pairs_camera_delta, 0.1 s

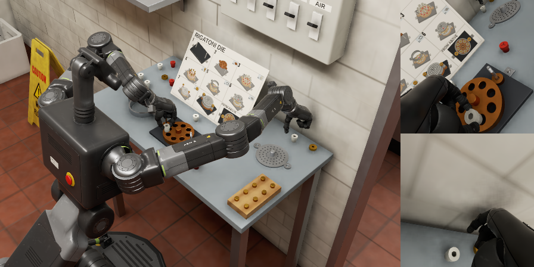R 375 -21 1781, 0 74 67, 95 -21 24, 45, tips 15 6 124, 15 88 125, 6 44 74, -10 40 66, -21 39 60. L -128 -33 1773, 0 75 67, -90 29 -33, 10, tips 16 -27 124, 16 -61 125, 7 -45 63, -10 -42 56, -22 -42 51. Base. Camera 1245, 0 -74 -67

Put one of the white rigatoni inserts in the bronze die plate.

R: position x=+0 y=+0 z=+0 rotation rx=+0.0 ry=+0.0 rz=-0.1 grip=-1 thumb thumb_x=+0 thumb_y=+0 thumb_z=+0 index index_x=+0 index_y=+0 index_z=+0 middle middle_x=-1 middle_y=+0 middle_z=+0 ring ring_x=+0 ring_y=+0 ring_z=+0 little little_x=+1 little_y=+0 little_z=+0 | L: position x=+20 y=+15 z=-6 rotation rx=+0.2 ry=+0.5 rz=+0.5 grip=-10 thumb thumb_x=+3 thumb_y=-18 thumb_z=-5 index index_x=+2 index_y=+16 index_z=-6 middle middle_x=+0 middle_y=+0 middle_z=+0 ring ring_x=+0 ring_y=+0 ring_z=+0 little little_x=+0 little_y=+0 little_z=+0 | base forward=+0 left=+0 turn_left=+0.0
